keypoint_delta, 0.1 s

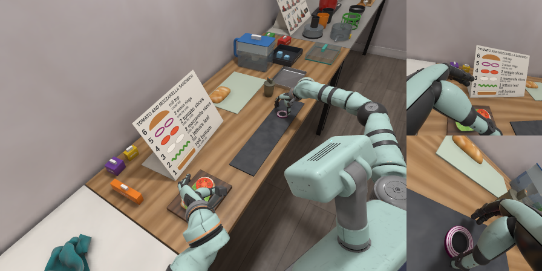R 319 845 1032, -1 100 1, -49 -1 87, 68, tips 13 -1 104, 20 80 106, 5 80 105. L -51 578 420, 41 49 77, 89 -6 -45, 81, tips 13 10 103, 18 -89 104, 3 -89 105. Base. Camera 887, -6 69 72, 100 9 0

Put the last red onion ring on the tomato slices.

R503513498502500495498500503i500501500m500500500 L500500500500500501500500501 B500500500
